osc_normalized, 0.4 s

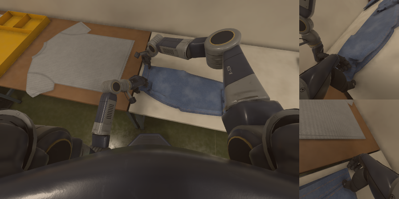R 628 17 839, -14 -8 -99, 87 47 -16, 41, tips 15 19 124, 21 75 125, 4 75 125, -12 76 122, -28 77 109. L 439 47 840, 14 -15 -98, -66 72 -21, 41, tips 15 -19 124, 21 -75 125, 4 -75 125, -12 -76 121, -27 -77 109. Base. Head 0 66. Camera 92 0 1458, 41 0 -91, 0 -100 0

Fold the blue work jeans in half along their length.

[-0.007, -0.005, -0.005, 0.000, 0.000, 0.000, 0.31, -0.001, 0.031, 0.000, -0.005, -0.026, -0.003, 0.000, -0.033, 0.000, 0.000, -0.030, 0.000, 0.000, -0.043, 0.000, 0.006, -0.008, 0.004, 0.000, 0.000, 0.000, 0.31, 0.003, -0.031, 0.005, 0.000, 0.025, 0.000, 0.000, 0.021, 0.000, 0.000, 0.031, 0.000, 0.000, 0.027, -0.001, 0.000, 0.000, 0.000, 0.000, 0.000]
